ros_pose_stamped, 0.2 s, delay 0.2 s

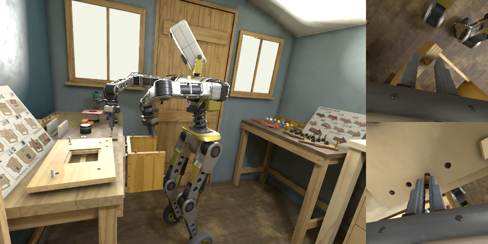R 495 -171 934, 0 0 -100, -49 -87 0, 8. L 262 -109 878, -26 -7 -96, -26 96 0, 26. Base. Camera 713 891 1251, -55 -80 -25, -84 54 10
right_pose: {position: {x: 0.4952, y: -0.1713, z: 0.9338}, orientation: {x: -0.967, y: 0.254, z: 0.001, w: 0.000}}
right_gripper: {position: 0.0084}
left_pose: {position: {x: 0.2619, y: -0.1087, z: 0.8779}, orientation: {x: 0.132, y: -0.982, z: 0.016, w: 0.134}}
left_gripper: {position: 0.0262}
base: {forward: 0.0000, left: 0.0000, turn_left: 0.000}

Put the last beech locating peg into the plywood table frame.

right_pose: {position: {x: 0.4951, y: -0.1713, z: 0.9339}, orientation: {x: -0.967, y: 0.254, z: 0.001, w: 0.000}}
right_gripper: {position: 0.0004}
left_pose: {position: {x: 0.2642, y: -0.1026, z: 0.9035}, orientation: {x: 0.132, y: -0.982, z: 0.016, w: 0.134}}
